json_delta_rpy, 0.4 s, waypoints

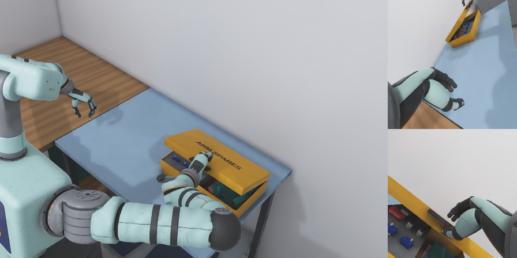R 542 -209 959, 67 20 -71, 73 0 69, 23, tips 13 21 104, 18 57 105, 4 57 105. L 461 316 912, -5 -6 -100, -77 64 0, 26, tips 13 -20 105, 18 -59 105, 4 -59 105. Base. Camera -219 -754 1910, 60 47 -65, 65 -75 6

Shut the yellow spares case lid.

{"right": {"position": {"x": -12.6, "y": 0.6, "z": -32.1}, "rotation": {"roll": -0.7, "pitch": -4.7, "yaw": -0.5}, "grip": 0.28, "thumb": {"thumb_x": 0.0, "thumb_y": 0.5, "thumb_z": -0.1}}, "left": {"position": {"x": -0.2, "y": 0.0, "z": 0.0}, "rotation": {"roll": 0.0, "pitch": 0.1, "yaw": 0.1}, "thumb": {"thumb_x": 0.1, "thumb_y": -0.1, "thumb_z": -0.2}, "index": {"index_x": 0.0, "index_y": 0.2, "index_z": 0.0}, "middle": {"middle_x": 0.4, "middle_y": -0.6, "middle_z": 0.0}}, "base": {"forward": 0.0, "left": 0.1, "turn_left": 0.0}}
